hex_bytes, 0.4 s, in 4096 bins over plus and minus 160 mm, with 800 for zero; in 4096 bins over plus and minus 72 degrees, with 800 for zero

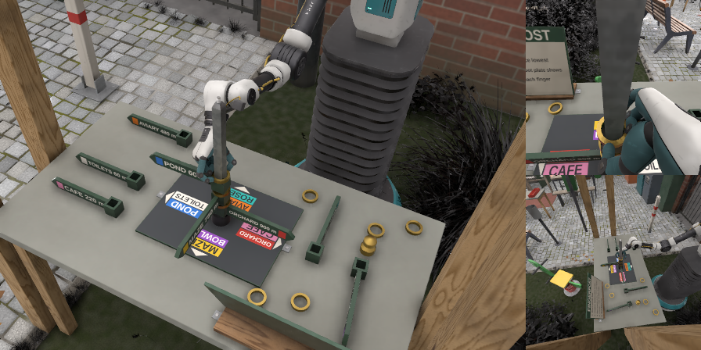R -67 1003 916, 40 83 -40, -72 1 -69, 27, tips 16 18 107, 17 76 107, 6 45 62, -10 42 56, -22 42 51. Base. Camera 1187, 3 73 68, 100 -4 0

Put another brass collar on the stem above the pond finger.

7EF805815800800800DEB800800800800800800800800800800800800800800800800800800
